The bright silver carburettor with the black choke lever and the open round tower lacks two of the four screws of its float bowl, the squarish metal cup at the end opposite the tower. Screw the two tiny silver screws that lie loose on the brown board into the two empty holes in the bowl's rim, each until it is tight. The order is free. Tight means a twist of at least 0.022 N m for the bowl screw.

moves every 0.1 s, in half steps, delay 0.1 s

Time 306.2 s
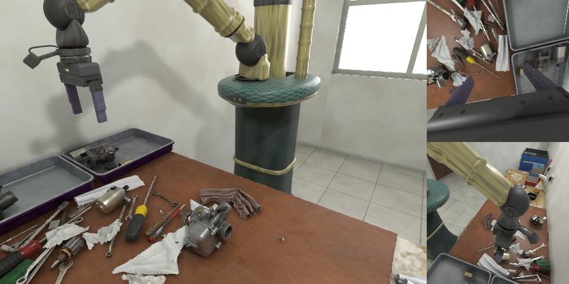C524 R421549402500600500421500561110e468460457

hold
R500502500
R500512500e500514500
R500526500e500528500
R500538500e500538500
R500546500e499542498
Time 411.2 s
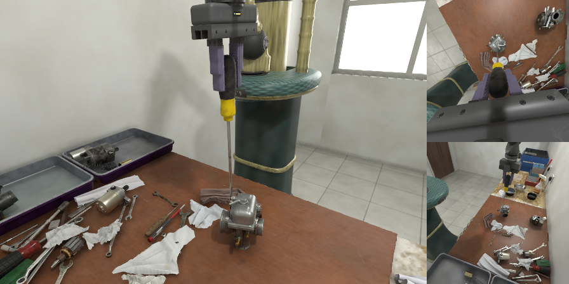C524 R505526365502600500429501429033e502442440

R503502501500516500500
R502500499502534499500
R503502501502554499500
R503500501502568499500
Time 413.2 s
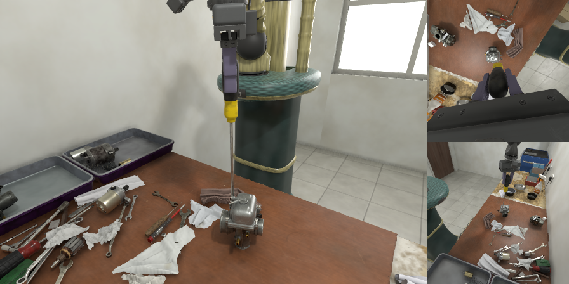C524 R506526365502600500508500600033e521439437

R501500497502572499500
R498500496502574499500
R496502497502574499500
R495502498502574499500
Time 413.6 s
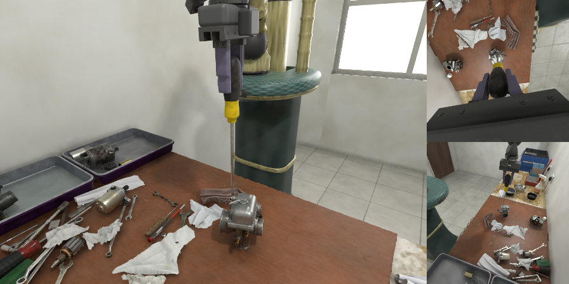C524 R506526364503600500560498580033e525440435

R494500501502574499500
R501500502501574502500
R504500500502572504500
R503500501501570502500
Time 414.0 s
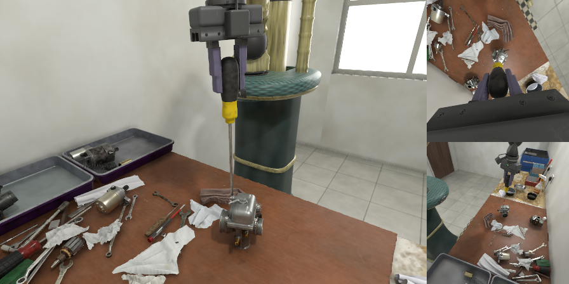C524 R506526364503600500594497535033e528440434

R496500500502566499500
R499500498503546501500
R504500498
hold
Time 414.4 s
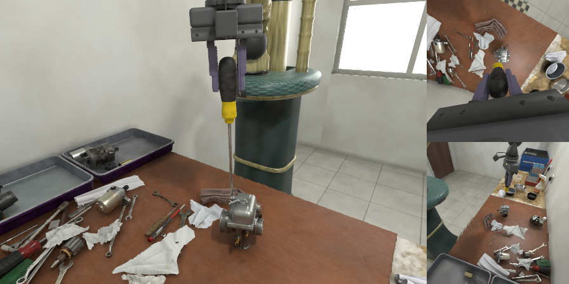C524 R506526364503600500600497495033e532441433

R499500503500500500500
R498500501
R498496501500482500500
R500492504498458501500
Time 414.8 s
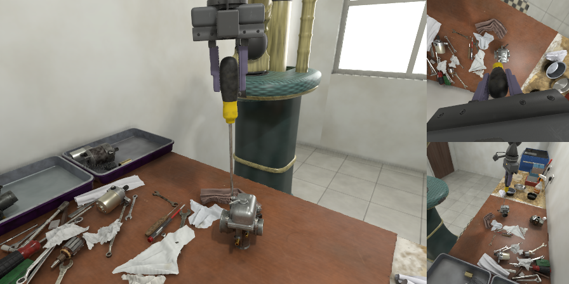C524 R506526364502600500600498497033e532441433

R495492504497430499500
R501494502498404501500
R504498503496390502500
R500498504496386500500
